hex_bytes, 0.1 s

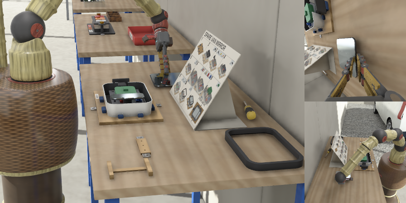R 66 620 2186, 11 78 -61, -14 62 77, 11. Base. Camera 658, 0 33 94, 100 -1 0

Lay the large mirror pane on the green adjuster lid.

7FD7947AC800800800FF1800800800
